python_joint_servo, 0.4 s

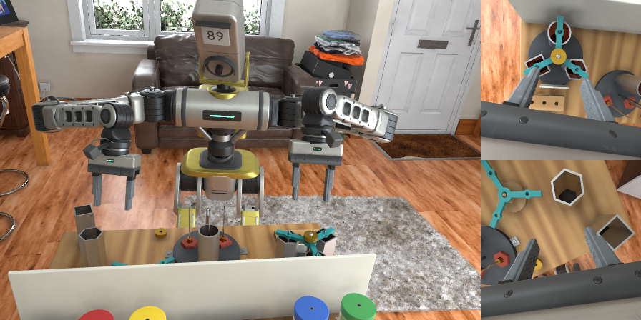R joints 93 60 -76 117 -98 96 64, 443 -250 139, 31 -4 -95, -14 -99 0, 66. L joints 102 46 -75 99 -93 100 51, 496 210 217, 34 -1 -94, -3 -100 1, 60. Torso joints 296. Base. Camera 1234 11 675, -89 4 -45, 2 100 6
right.servo_j([1.624, 1.040, -1.323, 2.045, -1.708, 1.682, 1.116])
right.gripper.move(0.066)
left.servo_j([1.788, 0.809, -1.311, 1.735, -1.625, 1.737, 0.889])
left.gripper.move(0.060)
torso.move(0.296)
base.move(0.000, 0.000, 0.000)

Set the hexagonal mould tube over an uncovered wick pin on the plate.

right.servo_j([1.612, 0.997, -1.331, 1.866, -1.755, 1.655, 1.006])
